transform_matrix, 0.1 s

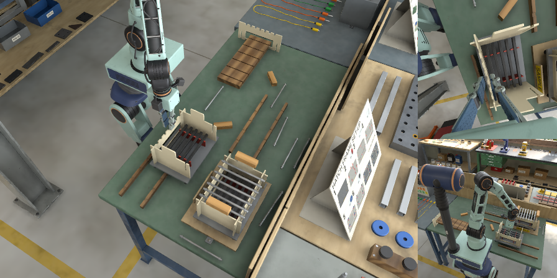R 255 -202 162, 2 0 -100, 100 -1 2, 16. Base. Camera 797 -844 1231, -28 50 -82, 87 49 0
matrix: 0.010 1.000 0.021 0.255 1.000 -0.010 0.003 -0.202 0.003 0.021 -1.000 0.162; gripper: 0.016
base: 0.000 0.000 0.000

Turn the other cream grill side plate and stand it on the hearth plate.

matrix: -0.033 0.999 0.009 0.265 0.999 0.033 0.007 -0.187 0.006 0.009 -1.000 0.210; gripper: 0.028
